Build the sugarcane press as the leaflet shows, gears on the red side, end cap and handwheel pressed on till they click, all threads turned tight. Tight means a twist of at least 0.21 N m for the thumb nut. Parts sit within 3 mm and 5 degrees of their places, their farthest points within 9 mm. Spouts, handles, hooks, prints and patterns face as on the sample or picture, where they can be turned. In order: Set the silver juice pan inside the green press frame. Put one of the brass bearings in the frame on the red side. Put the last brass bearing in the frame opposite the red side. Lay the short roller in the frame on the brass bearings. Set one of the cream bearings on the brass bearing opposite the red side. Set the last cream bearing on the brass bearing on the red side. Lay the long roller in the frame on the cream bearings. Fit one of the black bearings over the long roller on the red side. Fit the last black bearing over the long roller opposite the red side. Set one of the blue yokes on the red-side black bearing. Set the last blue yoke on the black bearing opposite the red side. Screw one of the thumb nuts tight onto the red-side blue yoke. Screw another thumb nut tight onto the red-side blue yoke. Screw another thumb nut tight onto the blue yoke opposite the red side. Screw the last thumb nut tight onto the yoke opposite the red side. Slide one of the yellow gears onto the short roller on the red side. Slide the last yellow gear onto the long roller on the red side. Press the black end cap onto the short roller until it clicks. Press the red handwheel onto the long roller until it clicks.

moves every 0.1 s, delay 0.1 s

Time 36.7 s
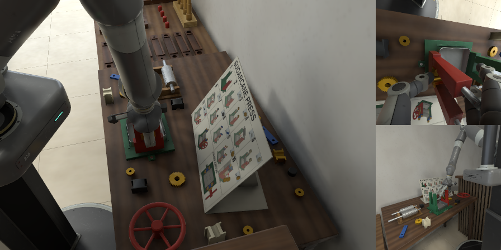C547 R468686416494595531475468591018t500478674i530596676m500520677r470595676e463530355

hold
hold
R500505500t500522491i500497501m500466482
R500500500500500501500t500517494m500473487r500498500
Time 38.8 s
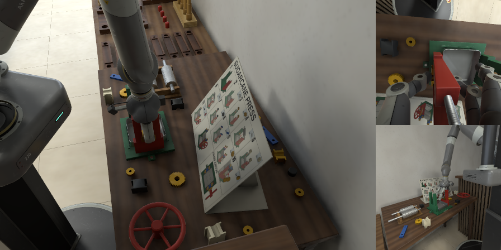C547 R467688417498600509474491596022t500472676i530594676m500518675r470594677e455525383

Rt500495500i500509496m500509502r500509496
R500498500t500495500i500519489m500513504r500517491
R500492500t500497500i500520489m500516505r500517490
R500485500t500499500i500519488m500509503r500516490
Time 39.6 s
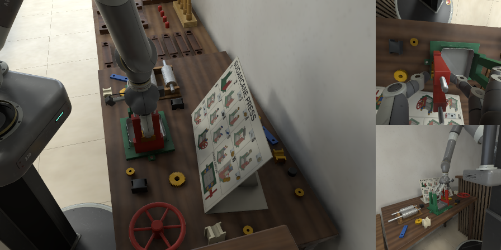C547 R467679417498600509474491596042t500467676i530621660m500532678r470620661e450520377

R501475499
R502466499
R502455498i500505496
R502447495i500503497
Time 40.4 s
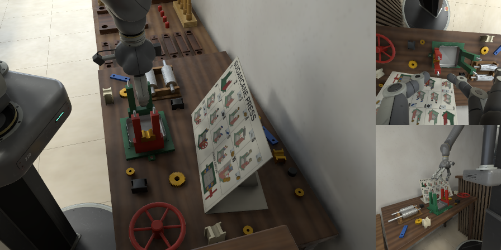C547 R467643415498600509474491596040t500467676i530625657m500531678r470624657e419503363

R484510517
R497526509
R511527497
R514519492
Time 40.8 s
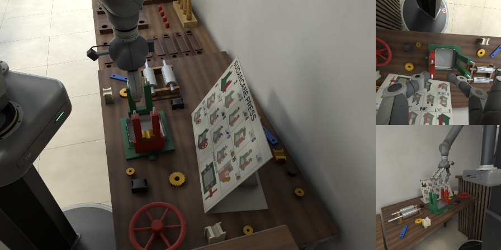C547 R463645420497600508474491596040t500467676i530625657m500531678r470624657e418502364

R511509493
R506502496
R503499498
hold
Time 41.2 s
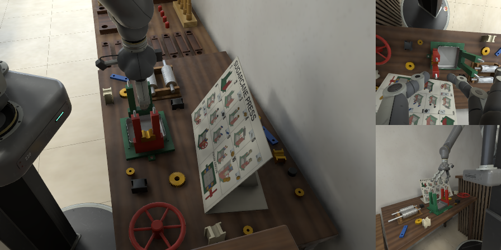C547 R467649417497600509474491596040t500467676i530625657m500531678r470624657e426505362

hold
hold
B500500504
B500500518
B500500536
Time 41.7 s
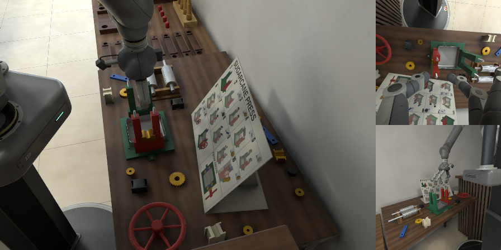C547 R467649418498600509474491596040t500467676i530625657m500531678r470624657e426505363

R499500501500499500500 B500500549
B500500551
B500500542
B500500524
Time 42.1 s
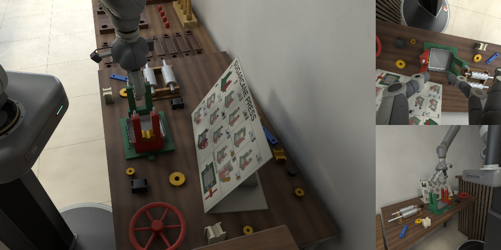C547 R460649429496600508461491592040t500467676i530625657m500531678r470624657e426505369

hold
hold
hold
hold
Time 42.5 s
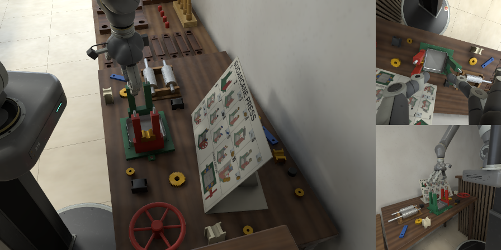C547 R457649432496600508457491590040t500467676i530625657m500531678r470624657e426505371

hold
R508496497t500493500m500507500
R519492494
R535490491500500499500
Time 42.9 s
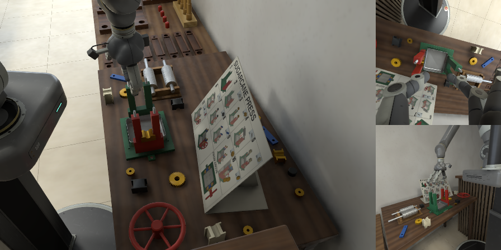C547 R458648432496600508457491590042t500466676i530625657m500532678r470624657e426505370

R548490488501500498500
R554491486501500498500
R555492485501500497500
R555492485501500497500
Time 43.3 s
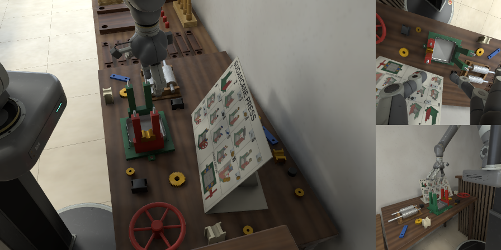C547 R477644427498600509457491590054t500460676i530625657m500537678r470624657e431507366

R554492486501500496500
R554491487501500496500
R554491487501501496500
R555490488501501496500
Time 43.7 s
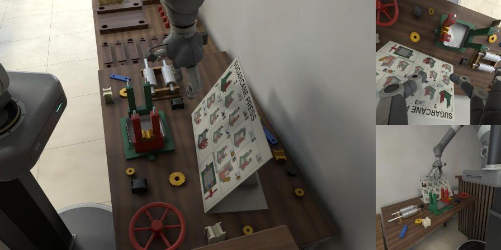C547 R501640420502599511456491589054t500460676i530625657m500538678r470624657e440512361

R555489488501500496500
R554489489501500496500
R554491489501500496500
R555494488501500496500
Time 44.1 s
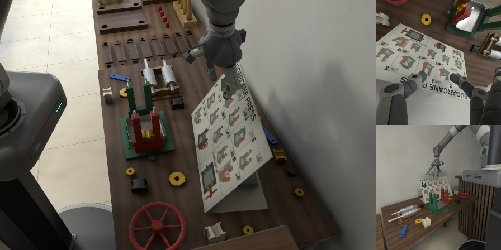C547 R526635415507599513456492589054t500460676i530625657m500538678r470624657e450518358

R555497487501500496500
R554503485501500496500
R553508485501500496500
R552515484501500496500
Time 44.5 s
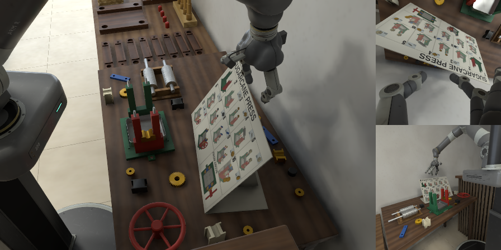C547 R547634410511598514456492589054t500460676i530625657m500538678r470624657e461528356

R550521484502500496500
R545529486502500496500
R540536488501501496500
R532544493500501496500
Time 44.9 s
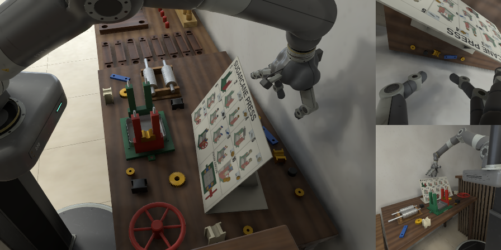C547 R569641403515598516455492589054t500460676i530625657m500538678r470624657e474544356

R523550498500500497500
R512548502
R504542505
R499538507500503499500
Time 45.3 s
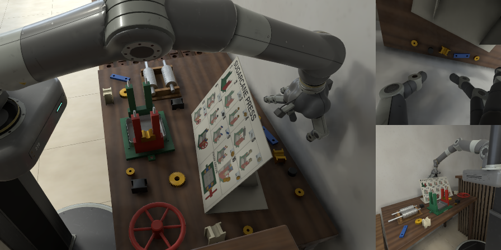C547 R582663400518597516455493589054t500460676i530625657m500538678r470624657e483561358

R496538508500506499500
R494541510500508500500
R491544512499510501500
R490540511499510501500
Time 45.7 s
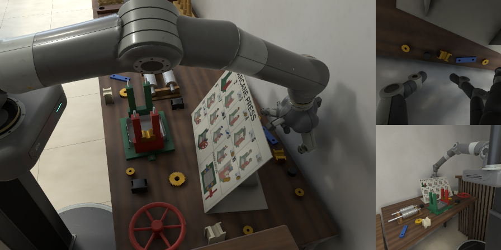C547 R581681403519597515462493592054t500460676i530625657m500538678r470624657e486569362

R490533511499509501500
R492523507499507500500
R495515505499505500500
R498507503
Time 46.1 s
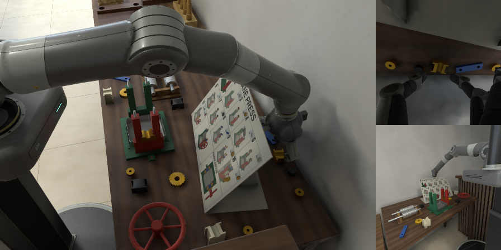C547 R577696408519598510476494597054t500460676i530625657m500538678r470624657e487575368

hold
R500500499500500500500
hold
R500501500
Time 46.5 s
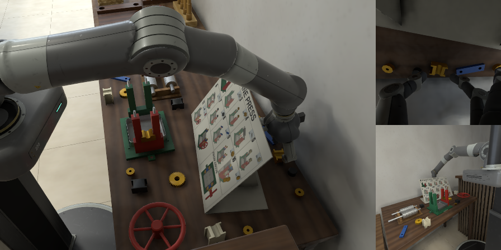C547 R577698408519598510478495597054t500460676i530625657m500538678r470624657e487576369

R500506501
R500513502
R501517502
R502516501
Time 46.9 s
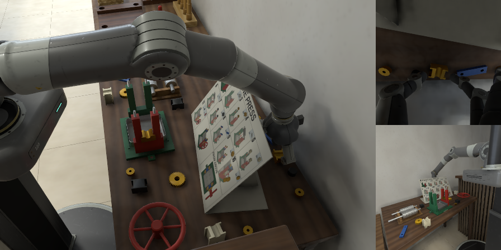C547 R577702409519598510478495597054t500460676i530625657m500538678r470624657e488579370

R502512501
R501507501
R500505500
R500503500500500500500
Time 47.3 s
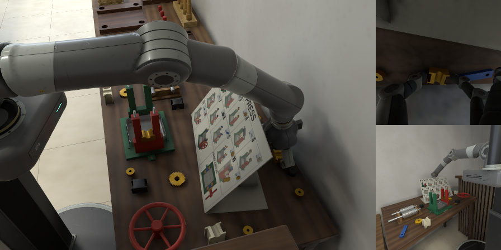C547 R578707409519598510478495597054t500460676i530625657m500538678r470624657e489584371

hold
hold
Rt500505500m500495500
hold
hold
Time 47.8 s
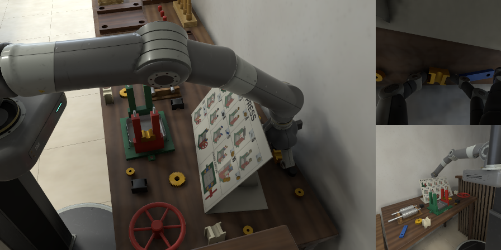C547 R578707409519598509478495597053t500461676i530625657m500537678r470624657e489584371

Rt500505500m500495500
Rt500505500m500495500
Rt500505500
Rt500505500m500501500
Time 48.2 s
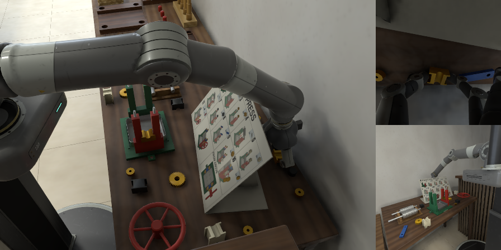C547 R578707409519598509478495597044t500465676i530625657m500532678r470624657e489584371

Rt500505500
Rt500505500
Rt500505500
Rt500505500
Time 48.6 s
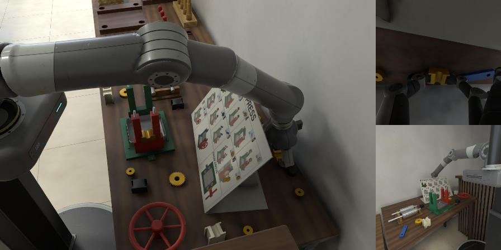C547 R578707409519598509478495597039t500469676i530625657m500531678r470624657e489584371

Rt500505500
Rt500503499i500499501m500496499
Rt500507497i500495505m500487497r500496504
Rt500512495i500493506m500480494r500493506
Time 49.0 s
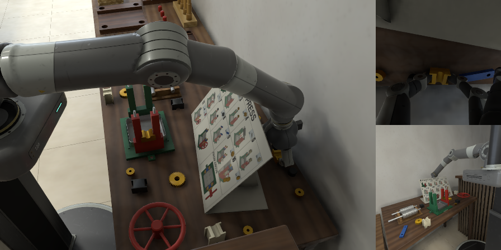C547 R578707409519598509478495597035t500473676i530625657m500531678r470624657e489584371

Rt500513495i500493506m500480493r500493506
Rt500514496i500492506m500480494r500492506
R500500500i500492506r500492506
R500499500i500492506r500492506
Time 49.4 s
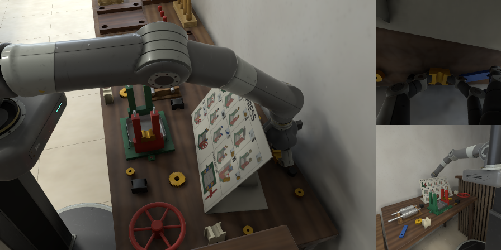C547 R578707409519598509478495597029t500475675i530617663m500527677r470617663e489584371

R500498500i500492505r500492505
R500497500i500492505r500492505
R500496500i500494504r500492505
R500496500i500493504m500480493r500492505
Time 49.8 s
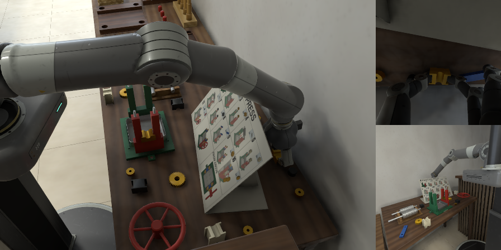C547 R577707409519598509478495597029t500475675i530607670m500528677r470607670e489584371

hold
Ri500498501r500496502
Ri500498501
hold
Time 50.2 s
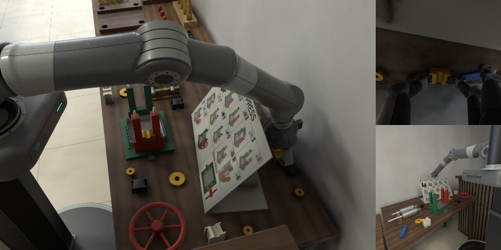C547 R578706409519598509478495597029t500475675i530601674m500528677r470599675e488583371

R500496499i500498501r500498500
R500492499
R502480493i500498501r500497501
R505463484500499500500e497478483
R509452477500498500500e495474478
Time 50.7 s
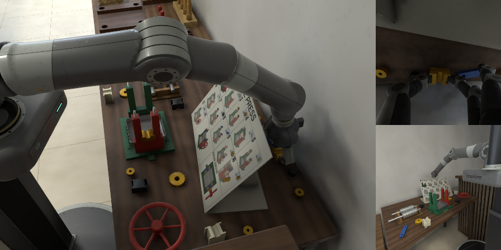C547 R578702408519598509478495597029t500475675i530599675m500528677r470596675e488580370

R510452473e495476481
R508457476500499501500e494479485
R506461482500498501500e495482489
R504463488
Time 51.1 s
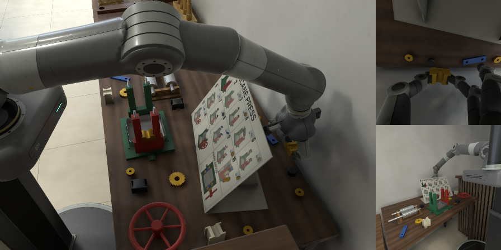C547 R582682398519598510476495597029t500475675i530598675m500528677r470595676e486569361

R502463492500499500500
R496460503
R489454515500498501500
R483452526
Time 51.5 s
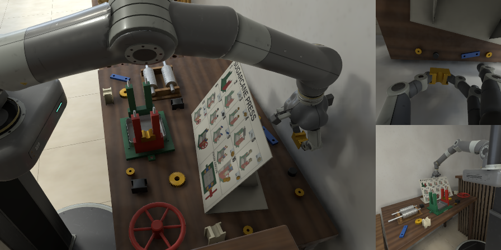C547 R582666395519598511474495596029t500475675i530598675m500528677r470595676e482560359

R479457534500498500500
R477464540500498500500
R475469543500498501500
R474472545500498501500
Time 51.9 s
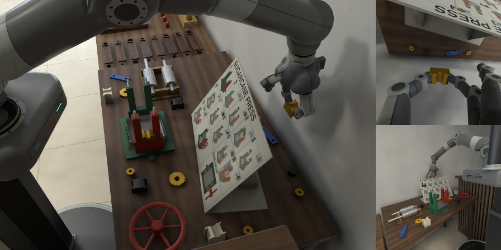C547 R574647409518598511471495595029t500475675i530598675m500528677r470595676e476546364

R473475547
R472478548500499500500
R471481548
R471484548
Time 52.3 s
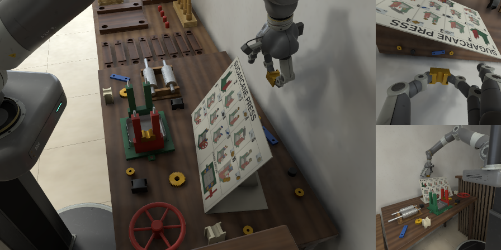C547 R562636430518598511469495595029t500475675i530598675m500528677r470595676e470537373

R471487549500499501500
R470491550
R469495549
R468501548501500500500
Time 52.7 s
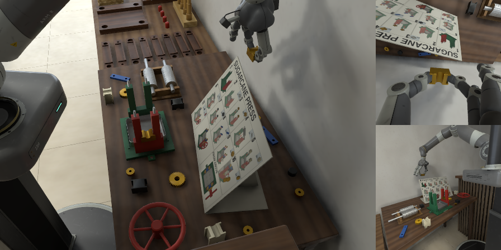C547 R549631451517598511468495594029t500475675i530598675m500528677r470595676e465533383

R468508548
R469518544
R470527540
R473536533
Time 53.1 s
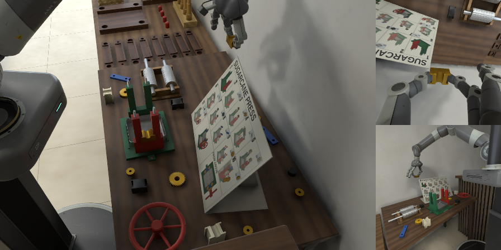C547 R535635472517598512468494595029t500475675i530598675m500528677r470595676e462534394

R476544526e505517519
R480550520e507520517
R483553514e507522517
R486554510e508524517
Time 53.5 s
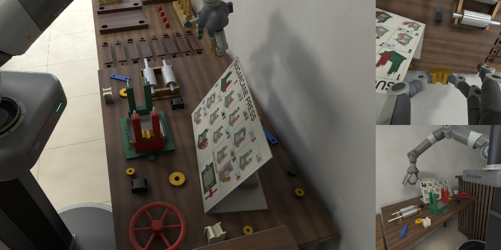C547 R526651484517598512468494595029t500475675i530598675m500528677r470595676e463542404

R489556506
R492557504
R494557502
R496552501
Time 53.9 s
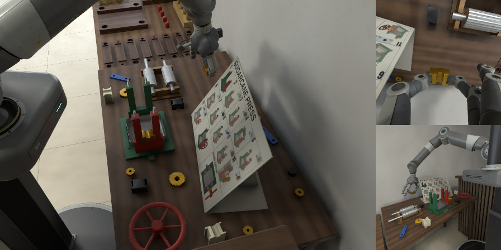C547 R520679489517598512468494595029t500475675i530598675m500528677r470595676e467553412

R498543499
R500530499
R500519499
R499511499
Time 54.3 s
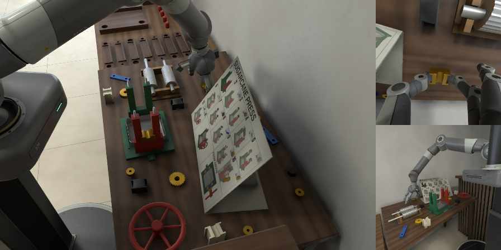C547 R519697489517598512468494595029t500475675i530598675m500528677r470595676e469565417

R500504500
R500501500
R500500499
hold
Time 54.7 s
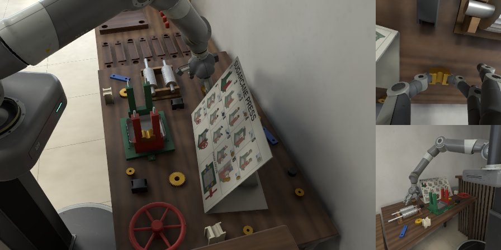C547 R519702489517598512468494594029t500475675i530598675m500528677r470595676e470568418

hold
hold
R499505500
R499511499
R499511499499500499500
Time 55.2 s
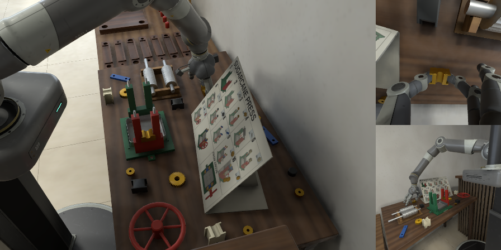C547 R519703489517598512468494594029t500475675i530598675m500528677r470595676e470568418

R500505500
R500502500
R500502499
hold
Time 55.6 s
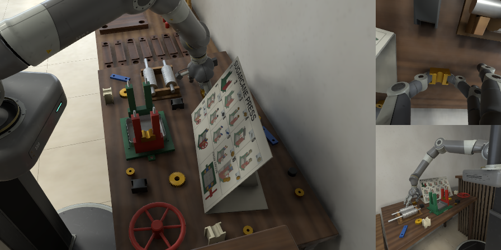C547 R518706489518598511468495595029t500475675i530598675m500528677r470595676e469570419

hold
hold
R500499500
R500500500t500510497m500484495
Rt500503499m500495499
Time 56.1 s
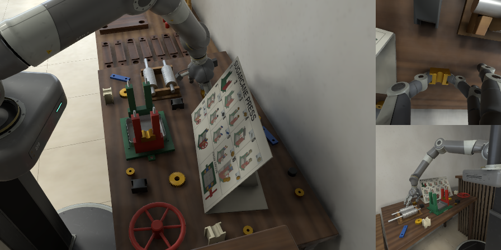C547 R518707489518598511468495595029t500475675i530598675m500528677r470595676e470571419

R500501500t500499500m500501500
R500501500t500498500m500502500
R500500500t500497500m500503500
R499496499t500495500m500504500
R499491499t500486500i500513492m500510500r500514492
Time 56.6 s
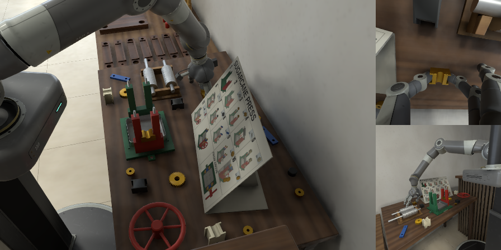C547 R519707489518598511468495595034t500473676i530598675m500530678r470595676e470571420

R499485499t500488500i500516490m500508500r500517491
R499481499500502501500i500516490m500504500r500517490
R499482500500509502500i500515489r500515490
R499486500499516502500t500499500i500511491m500499500r500513490
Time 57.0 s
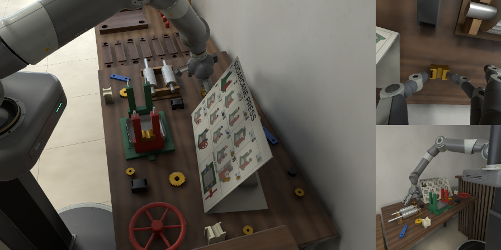C547 R518701489518598511469495595054t500462676i530612667m500539678r470610668e469566418

R500486502498520502500i500508493r500510492
R500486503498523503500r500506495
R501485503499525503500i500503498
R501486504500525503500
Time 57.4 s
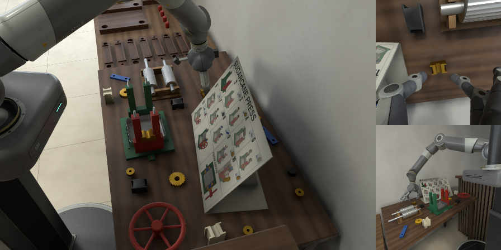C547 R518695489516599505498496600054t500460676i530623658m500538678r470623658e465564421

R503488505500524503500
R504491508500524503500
R506495509500524504500
R507499509500524504500
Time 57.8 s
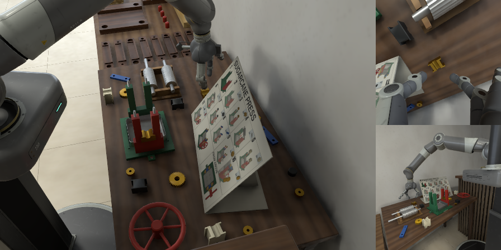C547 R519689491512599499535496593054t500460676i530625657m500538678r470625657e463565425

R507503508501524503500
R506507506501524502500
R504510501502524502500
R501512496502524502500
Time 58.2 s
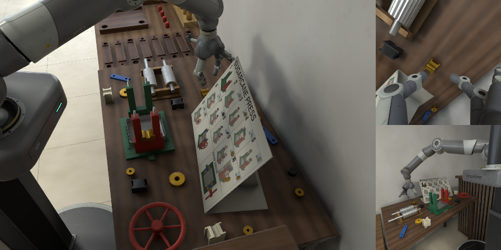C547 R521690495507600497564498577054t500460676i530625657m500538678r470625657e463575429

R498510491502524502500
R495509490502523502500e506497492
R495507490502520502500e505494491
R495506492502516502500
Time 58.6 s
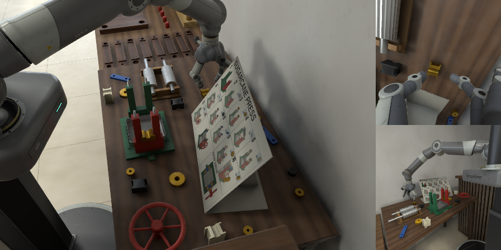C547 R521695492502600498590499544054t500460676i530625657m500538678r470625657e464576428

R497504495502511501500
R498503498501506500500
R499501499500503500500
R499501500
